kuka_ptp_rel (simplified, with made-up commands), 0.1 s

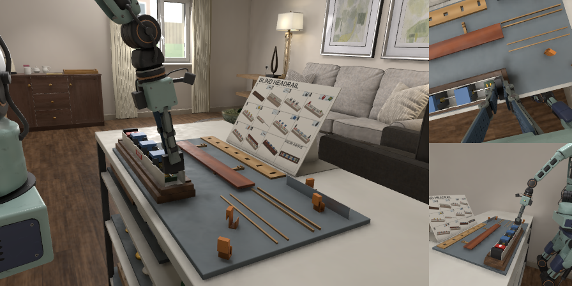R joints -73 24 -55 131 29 26 7, 414 133 126, 23 -4 -97, -18 -98 0, 15. Torso joints 394. Base. Camera 41 -501 371, 60 75 -28, 79 -62 2

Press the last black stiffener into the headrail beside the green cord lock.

PTP_REL {A1 -0.03, A2 0.00, A3 0.04, A4 0.07, A5 0.03, A6 -0.07, A7 0.02}
GRIP(0.0)
